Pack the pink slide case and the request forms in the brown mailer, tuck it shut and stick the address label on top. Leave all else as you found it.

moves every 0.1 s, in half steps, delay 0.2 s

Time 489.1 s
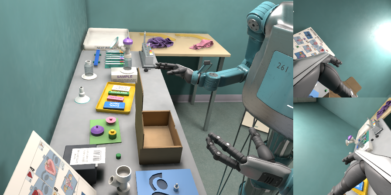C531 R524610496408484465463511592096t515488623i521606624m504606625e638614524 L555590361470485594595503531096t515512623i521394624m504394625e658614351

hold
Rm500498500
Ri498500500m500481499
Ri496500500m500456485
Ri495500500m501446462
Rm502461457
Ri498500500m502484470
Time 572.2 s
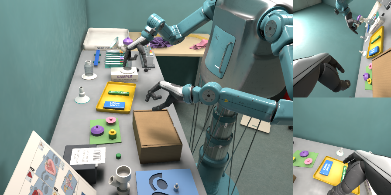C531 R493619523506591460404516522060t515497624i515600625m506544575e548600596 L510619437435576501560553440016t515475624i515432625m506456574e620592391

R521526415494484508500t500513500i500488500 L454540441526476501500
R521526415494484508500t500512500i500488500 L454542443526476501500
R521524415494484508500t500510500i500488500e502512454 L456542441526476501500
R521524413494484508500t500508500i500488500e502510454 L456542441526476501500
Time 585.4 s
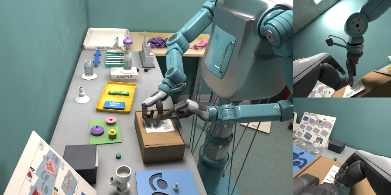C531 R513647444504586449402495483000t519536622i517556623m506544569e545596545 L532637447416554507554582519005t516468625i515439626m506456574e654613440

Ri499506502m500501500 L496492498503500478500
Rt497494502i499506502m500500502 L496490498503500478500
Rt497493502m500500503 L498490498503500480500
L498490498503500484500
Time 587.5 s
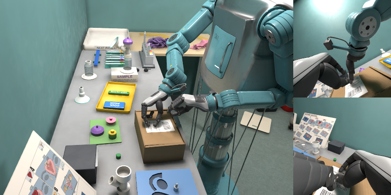C531 R513647444503586449402493484004t518533623i516560624m507544573e545596545 L533634447432573509573565522005t515468625i515439626m506456574e653615461

R532482503502500494500t499498501i500503500m500500501 L546500446
R552488506502500494500 L540498445
R546498506 L529496457
R522502503e500502504
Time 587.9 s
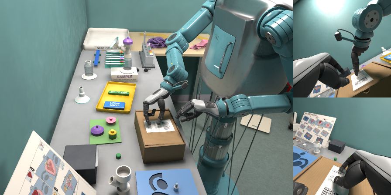C531 R516644445505587450401497484011t516528624i515565625m507544573e544596546 L541635438432573510573565522005t515468625i515439626m506456574e662609448

hold
hold
L500500500
hold
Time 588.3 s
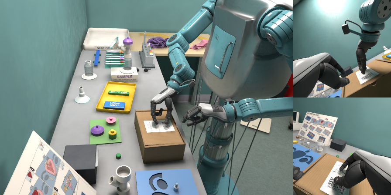C531 R522644445507587451401498484012t516528624i516566625m507544574e545598547 L545634433432573509573565522005t515468625i515439626m506456574e666605441

R512504502 L506498490
R526510505 L513496476
R526516505500500502500 L517494469
R514520504 L513494472
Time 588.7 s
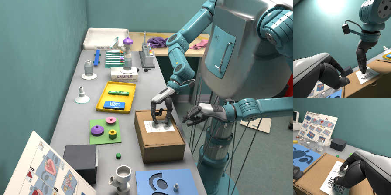C531 R523644446507587451401498484012t516528624i516566625m507544574e545598547 L545634432432573509573565522005t515468625i515439626m506456574e666605440

R502518502500500502500 L509494480
R498512500500500502500 L506496486
R496512500
Rt498500500i499500500
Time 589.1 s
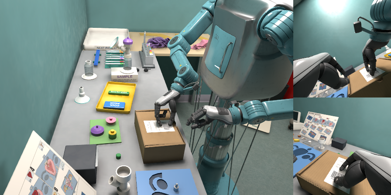C531 R526647446506586450401497484012t516528624i516566625m507544574e547600548 L548633426432573509573565522005t515468625i515439626m506456574e668601433

R498512500500500500500
R498512500t497500500
hold
Rt497500500
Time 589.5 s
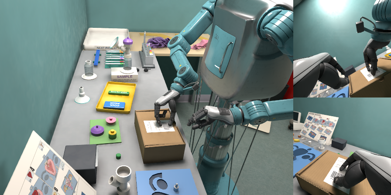C531 R526647446506586450401497483013t517527624i515566625m507544574e547600548 L549632425432573509573565522005t515468625i515439626m506456574e669600432

Rt496499500i499503501
R498500502t496492500i499509501 L500498494502500500500t500505500i500494500
R498484504t496485499i499517500 L504494486t500511500i500489500
R499464518t497482499i500519499e481490519 L507490478t500516500i500484500
R503448536t501491500i501508500e473486537 L511486474t500514500i500486500
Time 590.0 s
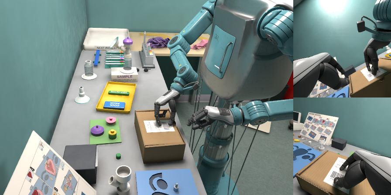C531 R526646447506586450401497483019t514523624i515571626m507544574e547600548 L549632425432573510573565523009t515470625i515436626m506456574e669600432

R504444558t502499500i501500500e472490555 L511486474
R506446572i500496500e476492567 L511486472
R509448578e478492571 L511488472
R509448580e480488571 L511486472
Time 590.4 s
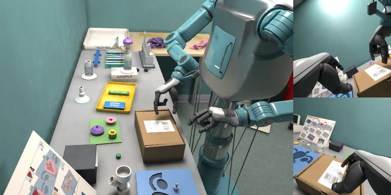C531 R527636456505586450401497483036t514512624i515582625m507544574e542598555 L551629419432573510573565523032t515486625i515420626m506456574e670595426

R508454572e484488563 L511490474
R506462560e488486552 L509490480
R505476538 L504494486
L502498494
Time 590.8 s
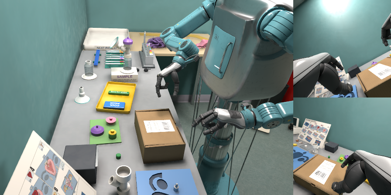C531 R528626471505586450401496483034t515513624i515580625m507544574e538596570 L553627413432573510573565523033t515486625i515420626m506456574e672588419

R500498502
hold
hold
hold
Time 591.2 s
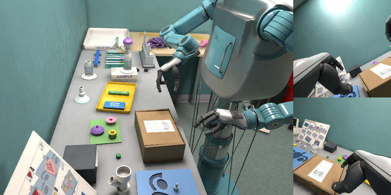C531 R529623475505586450401497483034t515513624i515580625m507544574e538595574 L554626412432573510573565523033t515486625i515420626m506456574e672586417

hold
L500500502
hold
hold
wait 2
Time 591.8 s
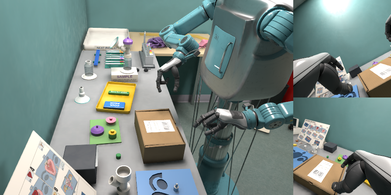C531 R529623475505586450401497483034t515513624i515580625m507544574e537595574 L554626412432573510573565523033t515486625i515420626m506456574e672586417

hold
hold
hold
hold
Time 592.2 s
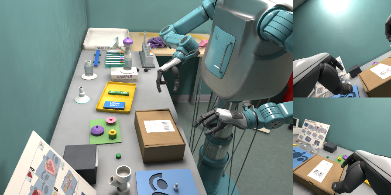C531 R529623475505586450401497483034t515513624i515580625m507544574e537595574 L554626412432573510573565523033t515486625i515420626m506456574e672586417

hold
hold
hold
hold
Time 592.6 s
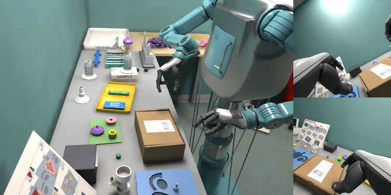C531 R529623475506586450401497483034t515513624i515580625m507544574e537595574 L554626412432573510573565523033t515486625i515420626m506456574e672586417

done
